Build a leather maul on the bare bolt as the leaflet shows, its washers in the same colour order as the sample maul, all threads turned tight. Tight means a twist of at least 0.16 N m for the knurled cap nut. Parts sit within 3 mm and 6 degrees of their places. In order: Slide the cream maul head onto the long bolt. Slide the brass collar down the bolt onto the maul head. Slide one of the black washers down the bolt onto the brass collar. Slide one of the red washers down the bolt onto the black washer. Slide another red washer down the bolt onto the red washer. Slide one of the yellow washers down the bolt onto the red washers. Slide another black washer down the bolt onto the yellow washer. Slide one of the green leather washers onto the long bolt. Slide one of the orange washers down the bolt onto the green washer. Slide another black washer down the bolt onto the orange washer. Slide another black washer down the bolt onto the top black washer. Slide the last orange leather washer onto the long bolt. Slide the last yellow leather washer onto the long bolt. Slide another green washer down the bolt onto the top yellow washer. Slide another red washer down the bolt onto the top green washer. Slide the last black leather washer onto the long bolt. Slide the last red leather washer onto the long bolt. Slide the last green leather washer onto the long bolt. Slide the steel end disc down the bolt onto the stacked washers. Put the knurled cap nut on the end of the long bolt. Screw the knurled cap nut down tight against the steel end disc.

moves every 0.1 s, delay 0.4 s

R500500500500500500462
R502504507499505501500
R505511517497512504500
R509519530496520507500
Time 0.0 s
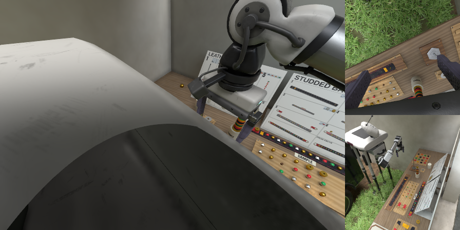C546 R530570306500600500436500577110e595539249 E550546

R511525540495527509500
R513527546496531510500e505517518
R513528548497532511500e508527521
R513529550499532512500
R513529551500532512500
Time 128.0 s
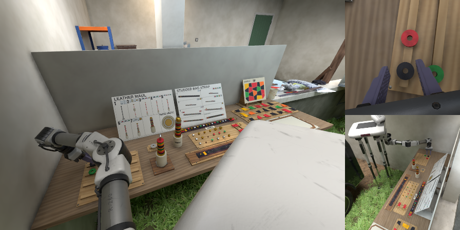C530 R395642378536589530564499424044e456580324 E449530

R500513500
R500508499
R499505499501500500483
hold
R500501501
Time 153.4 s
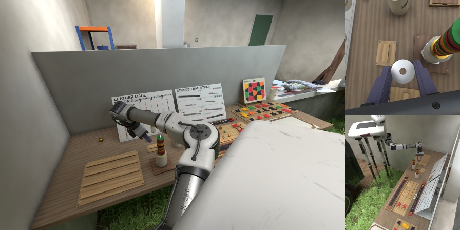C530 R469615387537588530562500422037e522561319 E449530

R520483488
R511491495500500500500
R504497499
hold
hold
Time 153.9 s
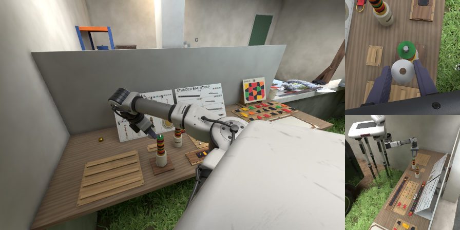C530 R480599375536588530564500423037e535553308 E449530

R507500506
R514501511
R516502512
R512503510
R506505505
R502509501
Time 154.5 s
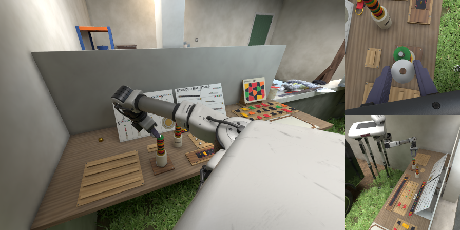C530 R484598377536588530564500424037e536553307 E449530

R500511500
R500510500
R500508500
R500506500500500500511
hold
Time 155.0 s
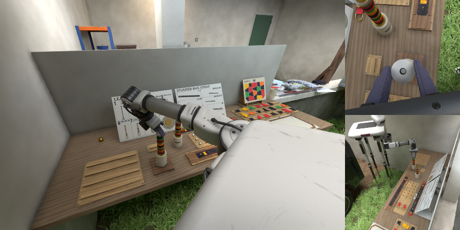C530 R487601379536588530564500424037e538555307 E449530

R500502500
R500501500
hold
hold
hold
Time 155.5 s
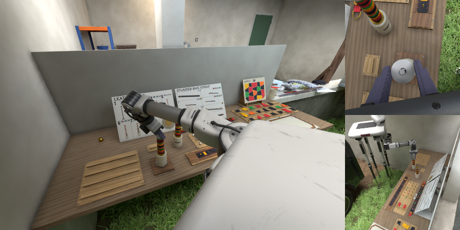C530 R487605380536588530564500424048e538556307 E449530

hold
R491496492
R480493485500498500500
R466495480499493501500
R456501480498487502500
R448508483496480503500
R446514487495475503500
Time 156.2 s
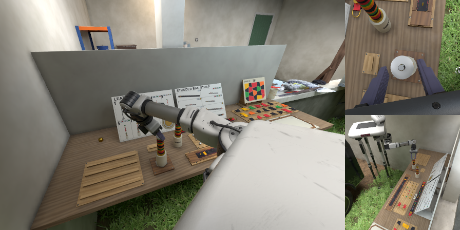C530 R483603376535588531565500424048e537555308 E449530

R446517489495473503500
R446517489495473503500
R447516489495473503500
R449516489495474502500
R459513491496479501500
